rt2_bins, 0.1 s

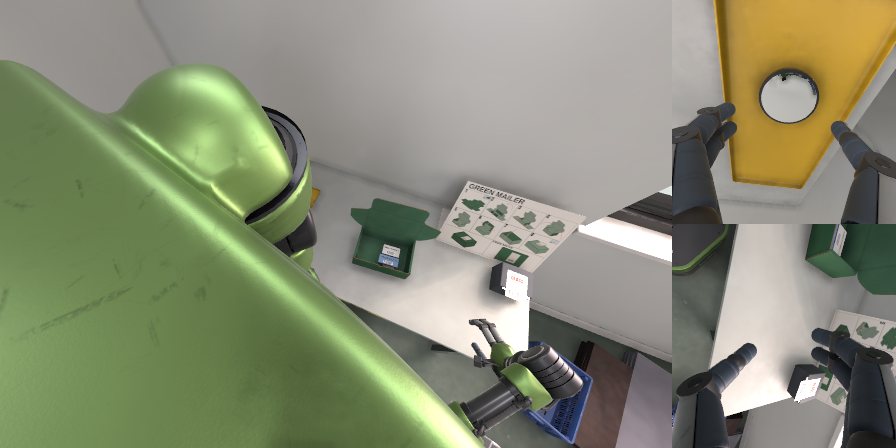R 428 -199 197, 33 48 -82, 47 67 58, 60, tips 0 -39 145, 12 38 147, -12 38 146. L 156 609 77, 13 9 -99, -56 83 0, 105, tips 0 62 145, 12 -60 147, -12 -60 146. Base. Head 52 62. Camera 71 52 973, 29 37 -88, 79 -61 0

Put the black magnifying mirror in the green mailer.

0 128 128 128 128 128 128 133 128 128 128 128 128 128 128 128 128 126 128 115 128 128 128 41 128 128 128 128 128 128 128 128 128 128 128 128 128 128
